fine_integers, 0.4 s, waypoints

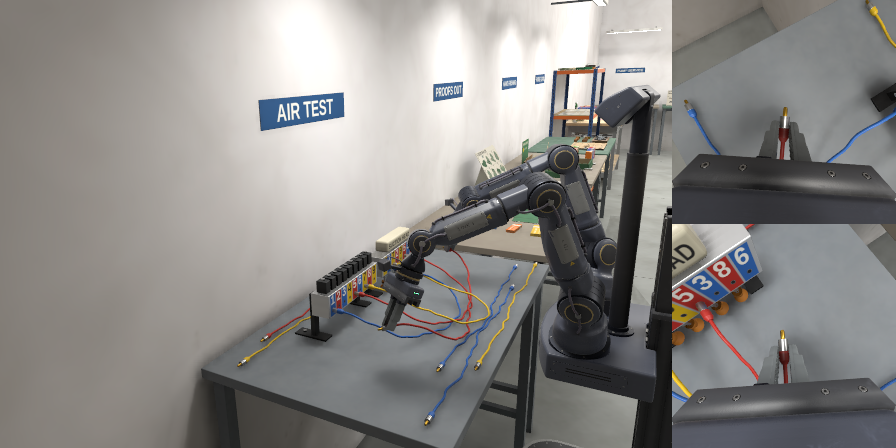R 535 -122 130, 38 -21 -90, -50 -87 0, 13. L 471 536 135, 25 35 -91, 81 -58 0, 13. Base. Camera -42 1629 746, 50 -82 -27, -86 -51 -4
53454,-12236,13002,28581,-7643,6501,1320,47106,53577,13536,-25646,-13231,-5707,1327,0,0,0

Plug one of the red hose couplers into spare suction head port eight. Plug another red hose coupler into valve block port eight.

57494,-12165,14102,29752,-4275,6737,0,53194,40373,14927,-28505,-8000,-6314,0,-10,-1,2
